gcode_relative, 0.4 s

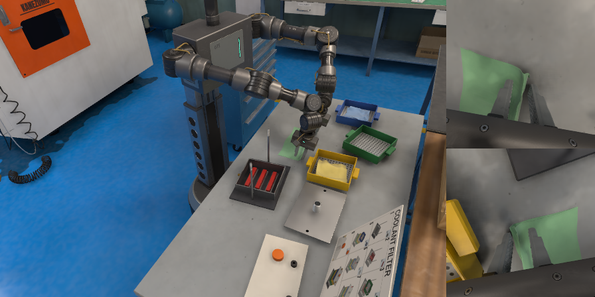R 566 5 24, -16 -5 -99, -94 -28 17, 25. L 509 196 23, -17 -5 -98, 94 28 -17, 25. Base. Camera 1186 -976 1041, -59 49 -64, 69 71 -9

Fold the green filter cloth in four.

T1 G91 G1 X1.6 Y0.7 Z12.3 A0.0 B0.0 C0.0 S32.2
T2 G91 G1 X3.1 Y1.1 Z13.8 A0.0 B0.0 C0.0 S32.0
